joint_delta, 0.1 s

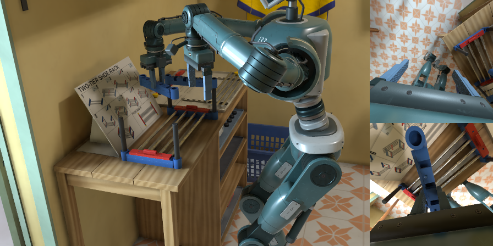R joints 95 22 -86 83 93 -96 -75, 505 -73 239, 1 -1 -100, -69 -73 0, 27. L joints 145 70 -113 127 -58 103 -94, 300 279 352, -1 0 -100, 48 -88 0, 110. Torso joints 382. Base. Camera 146 1434 784, 16 -89 -42, -99 -15 -5

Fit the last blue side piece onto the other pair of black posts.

R497453505477496499434491
